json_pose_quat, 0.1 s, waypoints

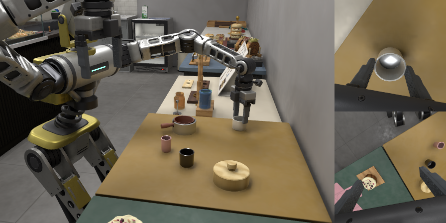R 340 -250 355, 0 0 -100, 0 100 0, 110. L 554 315 51, 0 0 -100, 72 -69 0, 59. Base. Camera 813 -820 530, -43 82 -37, 89 46 0
{"right": {"position": [0.340, -0.250, 0.355], "rotation": [0.001, 0.001, 1.000, 0.001], "gripper": 0.110}, "left": {"position": [0.554, 0.315, 0.051], "rotation": [0.000, 0.919, 0.393, -0.002], "gripper": 0.059}, "base": [0.000, 0.000, 0.000]}

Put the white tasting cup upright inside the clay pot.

{"left": {"position": [0.553, 0.314, 0.067], "rotation": [0.000, 0.920, 0.392, -0.002], "gripper": 0.049}}
